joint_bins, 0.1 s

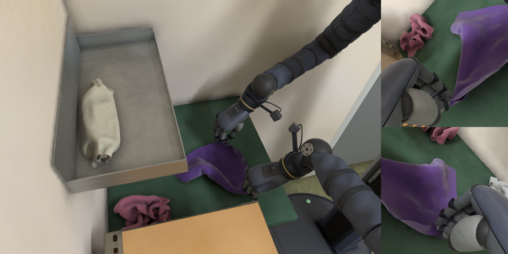R joints -12 30 -14 112 14 -53 18, 430 -244 49, 4 1 -100, 99 14 4, 0, tips 18 50 120, 21 58 126, 3 54 124, -13 51 122, -27 53 109. L joints 52 16 -101 101 11 -72 87, 421 -45 65, 1 0 -100, -96 27 -1, 0, tips 13 -49 120, 17 -59 126, 4 -54 125, -12 -50 122, -28 -52 110. Torso joints 917. Camera 713 286 818, -18 -62 -76, -96 28 -1

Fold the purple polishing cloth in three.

128 129 129 132 129 124 129 0 128 128 128 128 128 128 128 128 128 128 128 128 128 128 128 129 128 129 130 128 126 128 0 128 128 128 128 128 128 128 128 128 128 128 128 128 128 128 128
